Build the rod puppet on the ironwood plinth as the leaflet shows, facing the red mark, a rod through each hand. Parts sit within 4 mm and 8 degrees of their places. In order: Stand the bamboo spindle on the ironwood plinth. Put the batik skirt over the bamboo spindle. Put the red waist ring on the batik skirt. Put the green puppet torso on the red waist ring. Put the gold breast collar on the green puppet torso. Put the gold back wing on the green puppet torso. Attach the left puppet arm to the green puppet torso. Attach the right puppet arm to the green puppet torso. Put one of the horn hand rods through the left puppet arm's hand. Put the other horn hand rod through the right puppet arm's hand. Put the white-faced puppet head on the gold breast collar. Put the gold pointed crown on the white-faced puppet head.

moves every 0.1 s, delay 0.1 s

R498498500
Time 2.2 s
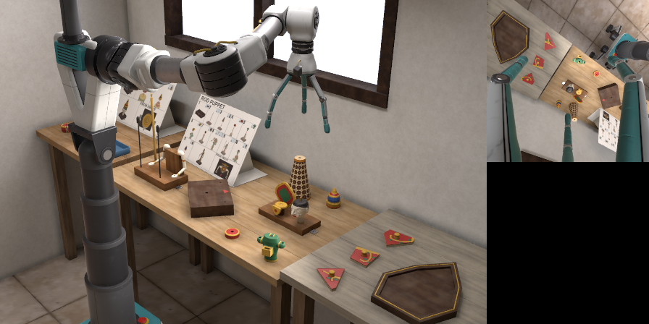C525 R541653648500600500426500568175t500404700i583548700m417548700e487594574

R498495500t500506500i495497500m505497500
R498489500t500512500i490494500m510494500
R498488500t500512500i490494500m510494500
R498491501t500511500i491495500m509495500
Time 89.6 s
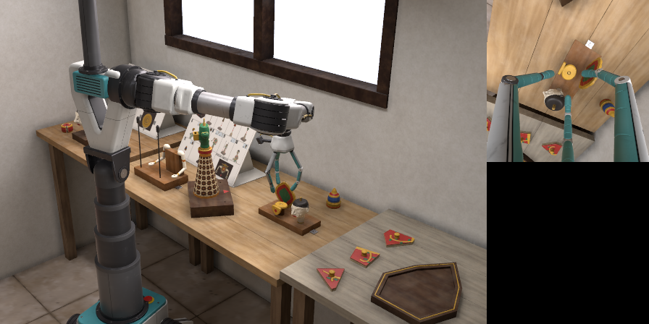C525 R534743722500600500573500568066t500461700i534520700m466520700e517644638

R498512501500499500500
R498526501
R498538500500499500500
R499541500
R498537500
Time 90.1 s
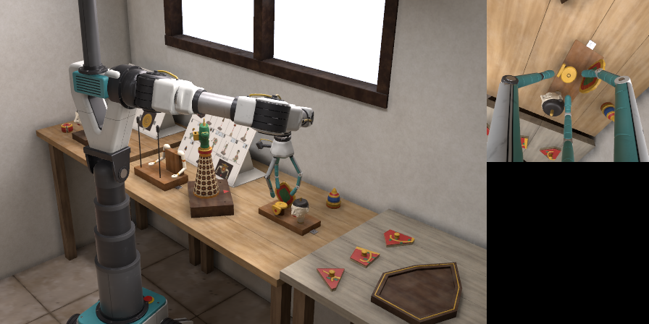C525 R534750722500600500573500568066t500461700i534520700m466520700e518645640

R498529500
R498518500e503502505
Re502498503
hold
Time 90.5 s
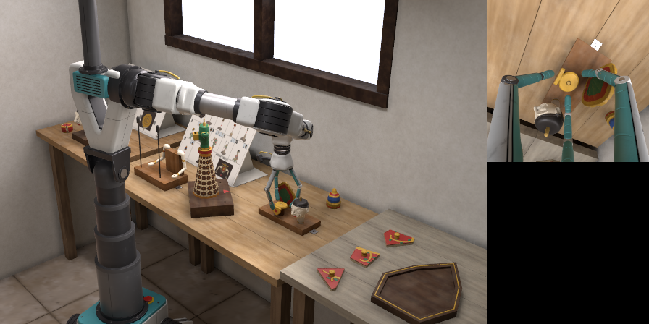C525 R534761722500600500573500569066t500461700i534520700m466520700e520648644

hold
hold
hold
hold
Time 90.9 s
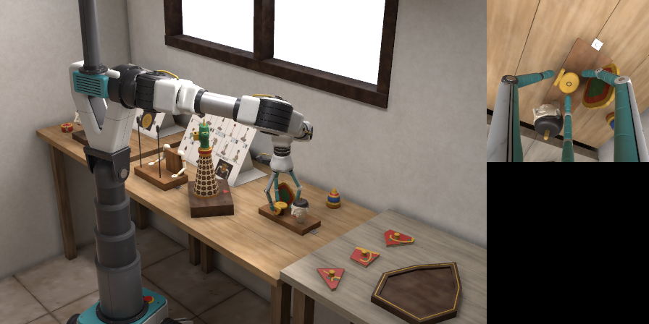C525 R534762722500600500573500569066t500461700i534520700m466520700e520647644

Rt500505500i496497500m504497500
hold
Rt500505500i495497500m505497500
Rt500505500i495497500m505498500
Rt500505500i495497500m505498500
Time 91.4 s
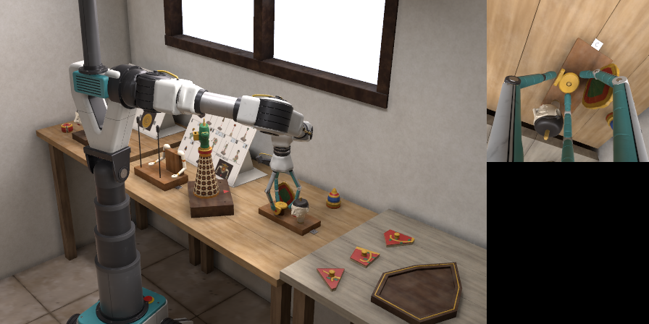C525 R534762722500600500573500569055t500467700i530517700m471517700e520647644

Rt500506500i495497500m505497500
Rt500501500i499500500m501499500
Rt500506498i491495497m508495497
Rt500513496i483490495m516490495
Rt500518495i478487493m522487493
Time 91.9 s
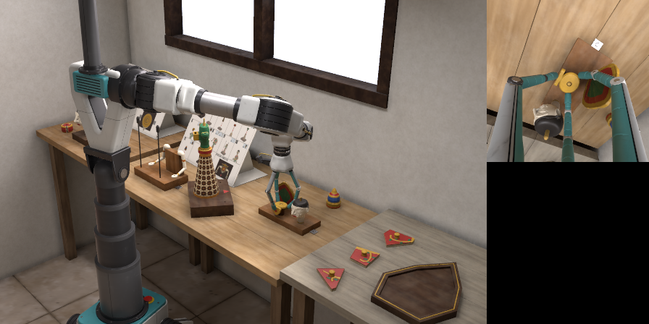C525 R534762722500600500573500569048t500470700i526515700m474515700e520647644

hold
Rt500516496
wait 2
R499482500
R498464500
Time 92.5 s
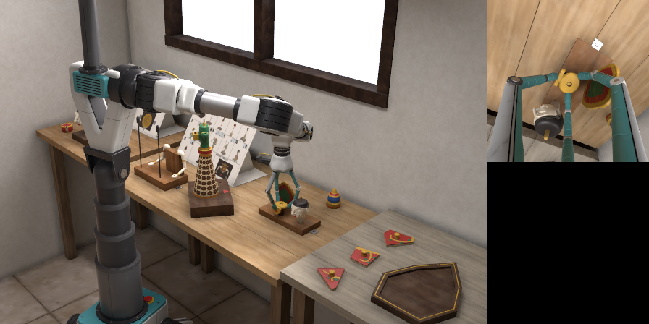C525 R534762722500600500573500569045t500472699i525515699m475515699e520647644

R497442501500502500500
R494429502500506500500
R487424507500518500500
R479427512500531500500
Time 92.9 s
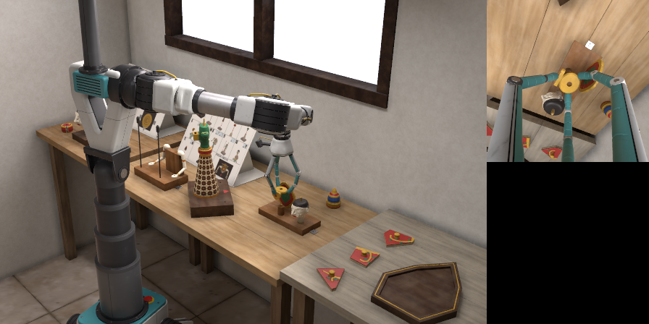C525 R533743723500600501575499566045t500472699i525515699m475515699e518644639

R472438516500542500500
R468450518499547500500
R466461518499550501500
R466468519500551501500
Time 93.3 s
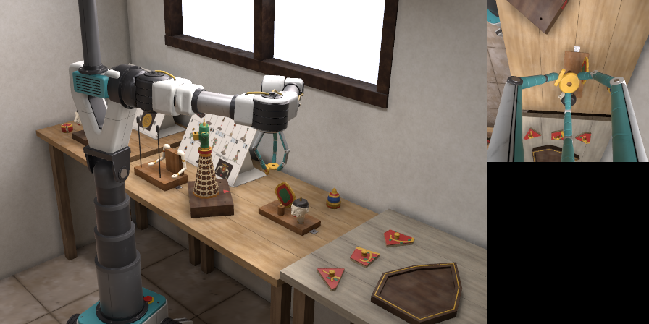C525 R524723728501600500597499525045t500472699i525515699m475515699e518642638

R466471519500551500500
R466473519500551500500
R466473519500551500500
R467473519500552501500e509494522
